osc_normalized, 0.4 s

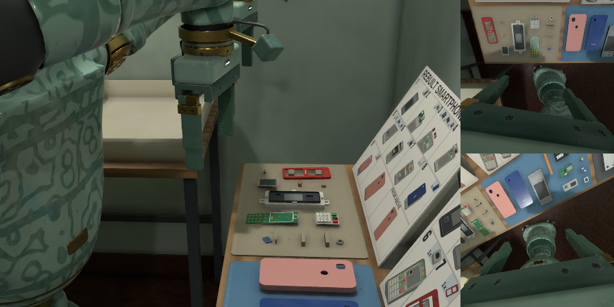R 433 -58 308, 0 0 -100, 0 -100 0, 110. L 368 257 328, 0 0 -100, 0 -100 0, 110. Base. Camera 674 -682 575, -30 87 -39, 95 32 -2

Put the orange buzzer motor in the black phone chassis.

[0.000, 0.000, 0.000, 0.000, 0.000, 0.000, -1.00, 0.018, 0.046, -0.052, 0.000, 0.001, -0.069, -0.27, 0.000, 0.000, 0.000]
